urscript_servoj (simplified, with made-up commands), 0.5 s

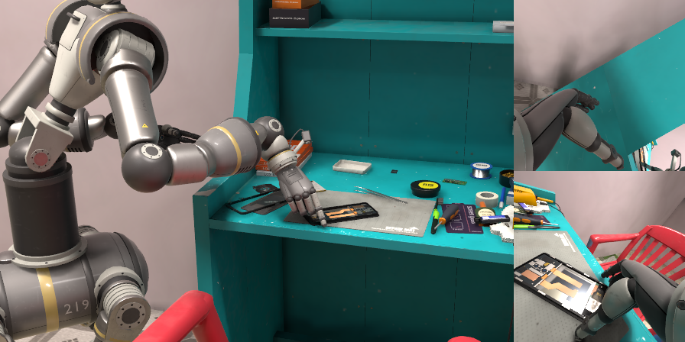R joints 5 59 18 125 19 -95 124, 516 -506 763, 34 -5 -94, -15 -99 -1, 61, tips 13 -11 103, 13 89 104, 5 37 62, -8 34 53, -18 34 48. L joints -17 4 -29 144 18 -23 73, 411 -43 828, 37 -93 4, -85 -32 43, 81, tips 13 10 103, 18 -89 104, 3 -89 105, -11 -90 102, -24 -88 86. Torso joints 111. Camera -230 -1834 1407, 39 86 -34, 90 -43 -3
right: servoj([0.0825, 1.0354, 0.3203, 2.1781, 0.3245, -1.6628, 2.1610])
right: rq_move(63)
right: set_thumb([0.013, -0.011, 0.103])
right: set_index([0.013, 0.089, 0.104])
right: set_middle([0.005, 0.037, 0.062])
right: set_ring([-0.008, 0.034, 0.053])
right: set_little([-0.018, 0.034, 0.048])
left: servoj([-0.2924, 0.0654, -0.5130, 2.5147, 0.3135, -0.3982, 1.2658])
left: rq_move(0)
left: set_thumb([0.013, 0.010, 0.103])
left: set_index([0.018, -0.089, 0.104])
left: set_middle([0.003, -0.089, 0.105])
left: set_ring([-0.011, -0.090, 0.102])
left: set_little([-0.024, -0.088, 0.086])
set_torso([0.111])

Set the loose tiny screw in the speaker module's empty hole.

right: servoj([0.0861, 1.0411, 0.3399, 2.1917, 0.3403, -1.6843, 2.1517])
right: rq_move(68)
right: set_thumb([0.013, -0.009, 0.104])
right: set_index([0.013, 0.087, 0.105])
right: set_ring([-0.008, 0.034, 0.055])
right: set_little([-0.017, 0.032, 0.050])
